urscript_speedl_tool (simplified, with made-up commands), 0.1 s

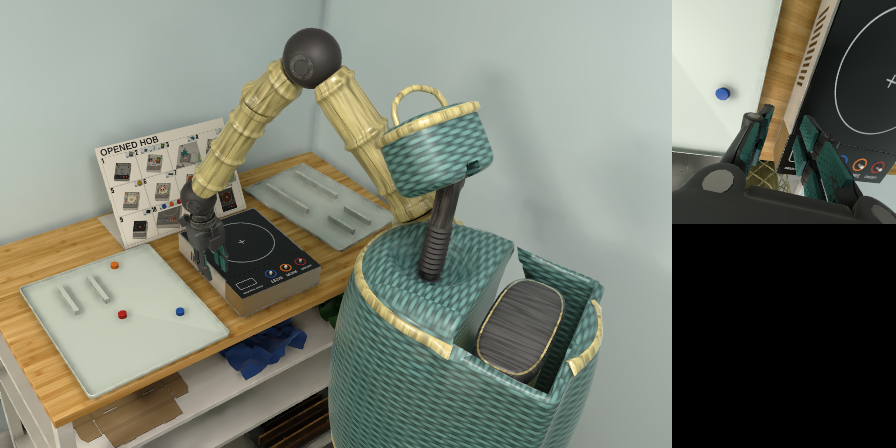R -212 1114 1373, 13 99 10, 76 -16 63, 37. Base. Camera 1233, 6 57 82, 100 -10 0

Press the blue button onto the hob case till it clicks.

speedl(in_tool([0.010, -0.234, 0.077, 0.29, -0.02, -0.01]), a=5)
rq_move(170)
set_base([0.000, 0.000, 0.00])
